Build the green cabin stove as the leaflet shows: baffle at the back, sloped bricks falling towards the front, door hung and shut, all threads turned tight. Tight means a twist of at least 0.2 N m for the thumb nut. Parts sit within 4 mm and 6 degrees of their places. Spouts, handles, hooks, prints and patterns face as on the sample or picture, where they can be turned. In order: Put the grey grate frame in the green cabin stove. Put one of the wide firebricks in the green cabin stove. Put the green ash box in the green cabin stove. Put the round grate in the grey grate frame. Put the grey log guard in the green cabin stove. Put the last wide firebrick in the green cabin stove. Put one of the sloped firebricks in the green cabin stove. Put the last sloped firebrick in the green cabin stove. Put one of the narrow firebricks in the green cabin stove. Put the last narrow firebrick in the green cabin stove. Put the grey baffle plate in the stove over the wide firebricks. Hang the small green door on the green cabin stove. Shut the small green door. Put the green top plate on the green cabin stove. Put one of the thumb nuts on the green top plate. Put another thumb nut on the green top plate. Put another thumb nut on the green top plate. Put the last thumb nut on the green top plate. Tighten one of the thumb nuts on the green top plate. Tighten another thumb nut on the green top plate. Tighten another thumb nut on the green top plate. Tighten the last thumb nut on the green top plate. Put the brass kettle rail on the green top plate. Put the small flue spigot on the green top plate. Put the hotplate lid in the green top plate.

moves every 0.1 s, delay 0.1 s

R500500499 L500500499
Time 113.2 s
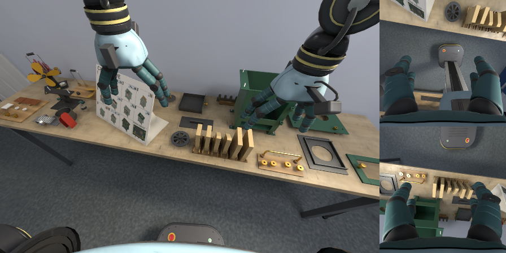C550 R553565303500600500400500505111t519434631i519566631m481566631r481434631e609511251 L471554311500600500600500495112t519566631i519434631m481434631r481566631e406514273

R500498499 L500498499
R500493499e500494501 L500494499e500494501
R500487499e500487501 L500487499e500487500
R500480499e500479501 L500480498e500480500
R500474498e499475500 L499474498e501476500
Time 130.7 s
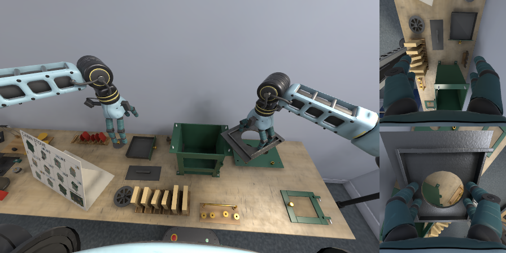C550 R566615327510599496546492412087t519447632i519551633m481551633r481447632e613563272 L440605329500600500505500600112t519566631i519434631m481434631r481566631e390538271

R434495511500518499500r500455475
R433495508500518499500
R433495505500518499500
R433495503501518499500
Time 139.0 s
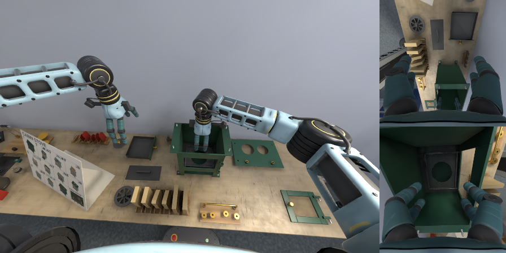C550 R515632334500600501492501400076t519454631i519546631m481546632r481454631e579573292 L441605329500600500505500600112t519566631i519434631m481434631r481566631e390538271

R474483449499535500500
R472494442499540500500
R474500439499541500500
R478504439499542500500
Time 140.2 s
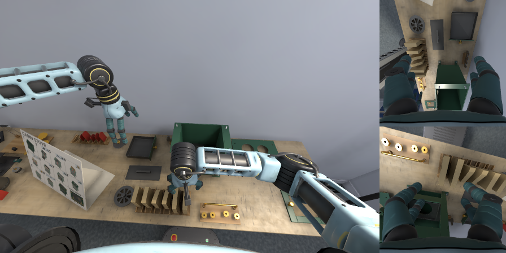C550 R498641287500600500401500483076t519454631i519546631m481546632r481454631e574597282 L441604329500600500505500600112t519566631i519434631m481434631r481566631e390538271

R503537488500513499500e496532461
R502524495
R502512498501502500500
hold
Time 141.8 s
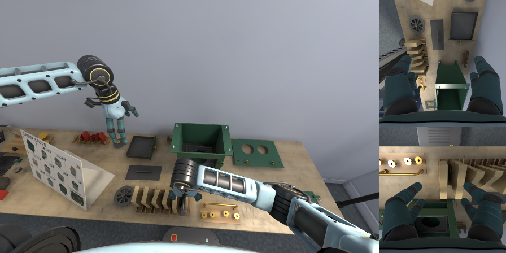C550 R498655283500600500400500504076t519454631i519546631m481546632r481454631e572612265 L441604329500600500505500600112t519566631i519434631m481434631r481566631e390538272

Rt500507500i500493500m500494500r500507500
Rt500511500i500488500m500489500r500512500
Rt500511500i500488500r500512500
Rt500512500i500488500m500489500r500512500
Rt500512500i500488500m500489500r500512500
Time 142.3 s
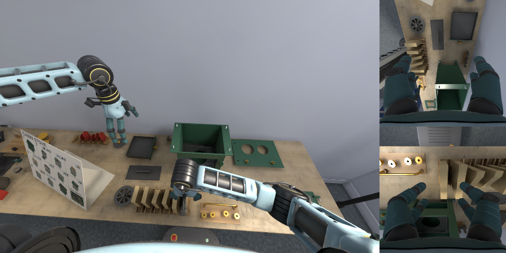C550 R499655283500600500400500504058t519463631i519537631m481538632r481463631e572612265 L441604329500600500505500600112t519566631i519434631m481434631r481566631e390538272

Rt500512500i500488500m500488500r500512500
Rt500506500i500495500m500489500r500505500
Rt500505500i500494500m500494500r500505500
Rt500503499i500495499m500495499r500505499
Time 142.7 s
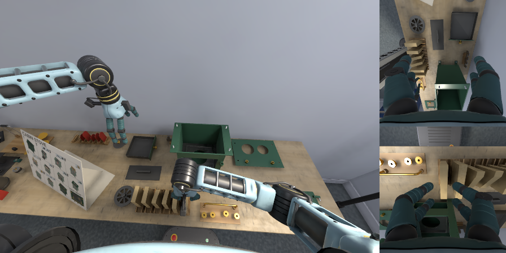C550 R499655283500600500400500504033t519476631i519525631m481526632r481475631e572612265 L441604329500600500505500600112t519566631i519434631m481434631r481566631e390538272

Rt500509497i500487496m500489496r500513496
R501503499t500501500i500499500m500499500r500501500
R500515499t500498501
R500527499m500504501
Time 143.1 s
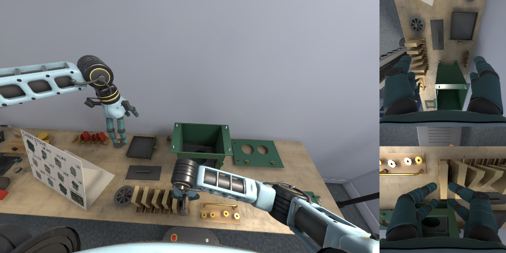C550 R499655283500600500400500504018t519482630i519517629m481518630r481483629e572612265 L441604329500600500505500600112t519566631i519434631m481434631r481566631e390538272

R500530499
R500527499i500501500r500499500
R500522499
R501518499
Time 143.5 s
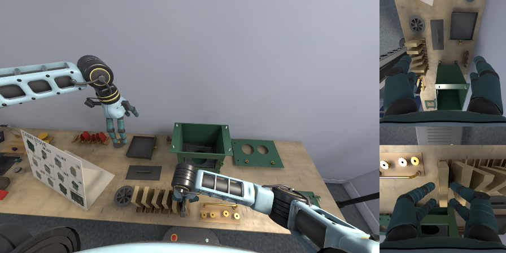C550 R498665283501600500400500504027t519478631i519522631m481521631r481478631e572614263 L441604329500600500505500600112t519566631i519434631m481434631r481566631e390538272

R501511499
R501505499
hold
hold
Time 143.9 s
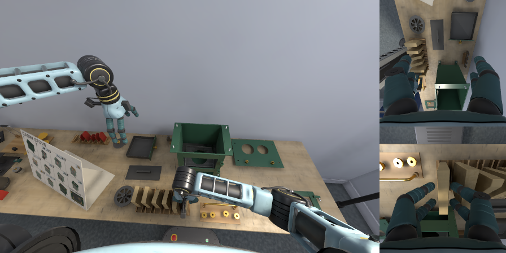C550 R498669283500600500400500504027t519478631i519522631m481521631r481478631e572614262 L441604329500600500505500600112t519566631i519434631m481434631r481566631e390538272

R501500499t500502500i500499500m500499500r500501500
Rt500506500i500495500m500496500r500505500
hold
Rt500506500i500495500m500496500r500505500
Rt500504500i500495500m500496500r500505500
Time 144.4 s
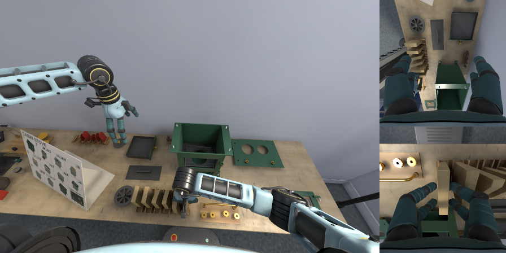C550 R498670283500600500400500504019t519483631i519519631m481519631r481482631e572614262 L441604329500600500505500600112t519566631i519434631m481434631r481566631e390538272

Rt500501500i500501500m500496500r500504500
Rt500507497i500490496m500491497r500509497
Rt500517492i500475488m500477489r500523489
Rt500523488i500466481m500467481r500532481
R501496499t500520490i500469483m500470484r500529484 L501502499501496500500
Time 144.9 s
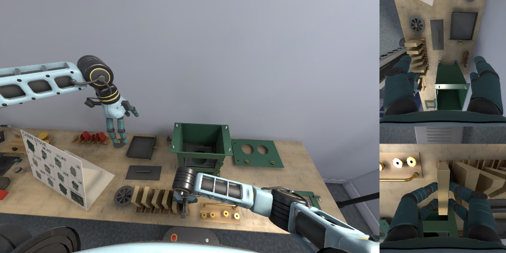C550 R498670283500600500400500504014t519486631i519517631m481516631r481486631e572614262 L441604329500600500505500600112t519566631i519434631m481434631r481566631e390538272

R501491499i500470484m500471485r500528485 L501507498503491501500
R501483499t500519491 L501513498505485502500
R501476499 L501517498506481503500
R500465501500498500500 L501518498507479503500
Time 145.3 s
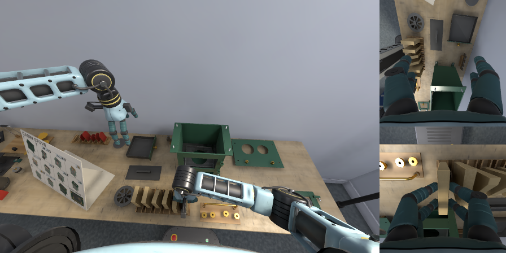C550 R498666282500600500400500504013t519487630i519516631m481516631r481486630e572614263 L441607329499600504493496600112t519566631i519434631m481434631r481566631e390539271

R501455503500495500500 L501519498507478503500e499511503
R501446507500490500500 L501519499508477503500e500510504
R501439511500485500500 L501520498507477503500
R501436514500481499500 L501520499507477504500
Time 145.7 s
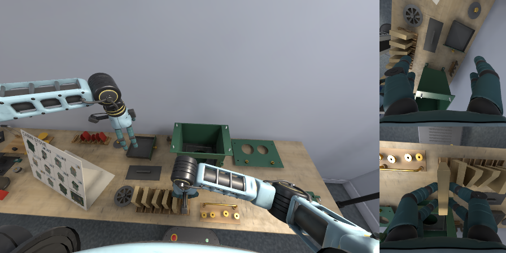C550 R498651284500600501400500497013t519487630i519516631m481516631r481486630e572612266 L440614329493599511467487594112t519566631i519434631m481434631r481566631e390542272

R502435515500478499500e494466539 L502520498507477504500
R502435516500478499500e499453546 L502520499507477505500
R503434516500478499500e502441548 L502520499507478505500e509508513
R505435517499478499500e505435543 L501520499506478505500e510511514
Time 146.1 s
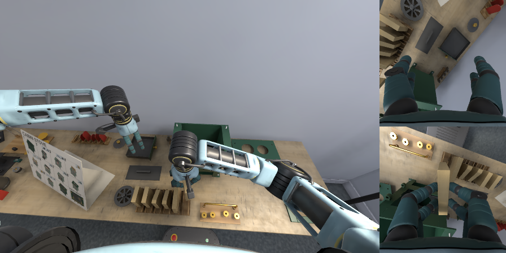C550 R498629290500600501404500472013t519487630i519516631m481516631r481486630e570601278 L440622329484597516444478580112t519566631i519434631m481434631r481566631e392543275

R508437517499477500500e509431536 L501519498506477505500
R515443517499477500500e518432526 L501519498506477505500
R524451517500477500500e528435516 L502519498506477506500
R536461518500477500500e539440505 L502519499505477506500
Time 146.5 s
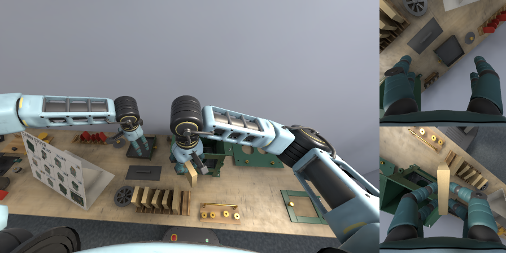C550 R501608296500600500415501447013t519487630i519516631m481516631r481486630e573579291 L440629329473595516426469560112t519566631i519434631m481434631r481566631e396546280

R546471519500477500500e548447495 L502520499505478506500
R555480520499478500500e553455485 L502520499505478506500
R560487519499478500500e555470477 L501520499505477507500
R563490519500478500500 L501519499505477507500
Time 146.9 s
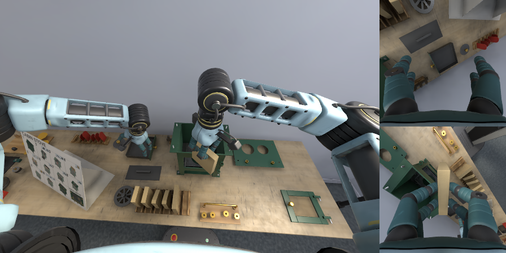C550 R517599303500600500432500426013t519487630i519516631m481516631r481486630e588560291 L440636329462592513416460536112t519566631i519434631m481434631r481566631e402549286

R564492519500478500500 L501519499504478507500
R564492519500478499500 L501517499504481506500
R564493519500479499500 L500514499503484505500
R564493519500479499500 L500510499502489503500
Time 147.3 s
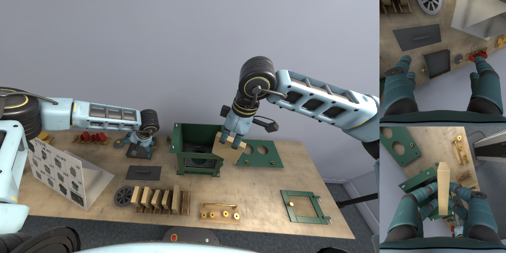C550 R538596311499600500454500411013t519487630i519516631m481516631r481486630e605557281 L440643329452588506413452512112t519566631i519434631m481434631r481566631e409553292

R563493519500479499500
R562493518500479499500 L500501499
R561493518501479499500
R553494516501482499500
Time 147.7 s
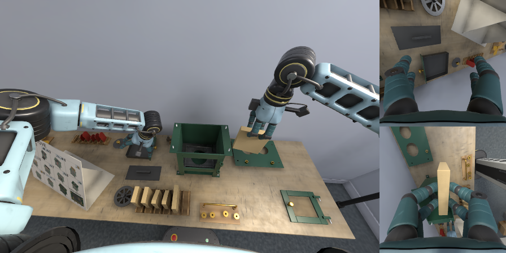C550 R560594318499600500478500402013t519487630i519516631m481516631r481486630e616557270 L440644329450587503414450505112t519566631i519434631m481434631r481566631e411556294

R543495513501485499500
R529497508500490499500
R515498504
hold
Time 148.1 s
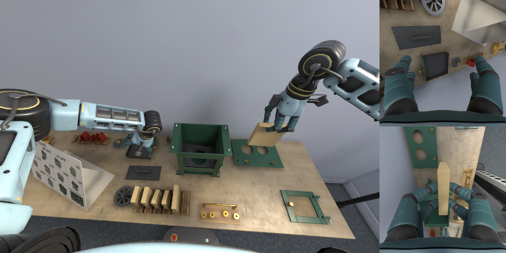C550 R574593322499600500495500400013t519487630i519516631m481516631r481486630e620556264 L440644329450587503414450505112t519566631i519434631m481434631r481566631e411556294

Rt500518492m500471484r500528484
hold
hold
hold
hold
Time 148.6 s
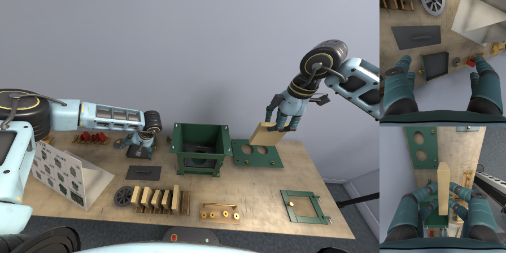C550 R575593323500600500495500400013t519487630i519516631m481516630r481486630e620556264 L440644329450587503414450506112t519566631i519434631m481434631r481566631e411556294

R498499499 L498500499
L498500500
R498498498
hold
L499500499
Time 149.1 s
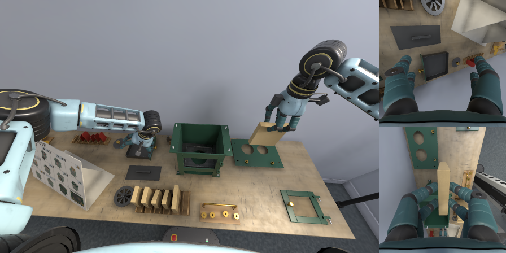C550 R574593323500600500495500400013t519487630i519516631m481516630r481486630e620556264 L439645329450587503414450506112t519566631i519434631m481434631r481566631e411556293

hold
R499499499
B501500500
B507499500
B517496500
B529494500
